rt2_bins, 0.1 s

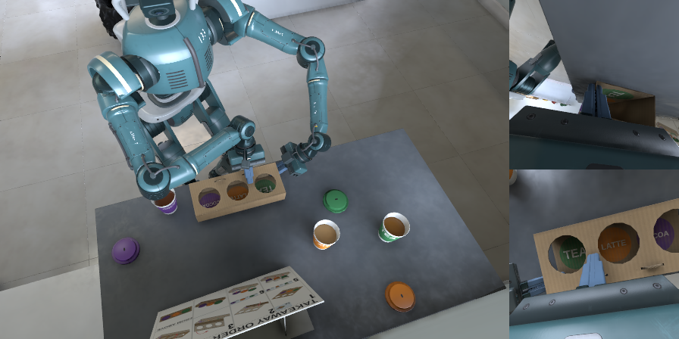R 434 -68 76, 30 -19 -93, -51 -86 1, 0. L 456 32 21, -40 -61 -68, 86 -50 -6, 1. Base. Camera 817 -442 1080, -34 36 -87, 73 69 0

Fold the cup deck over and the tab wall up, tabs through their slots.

0 128 128 128 128 128 128 255 127 129 128 124 122 128 255 128 128 128
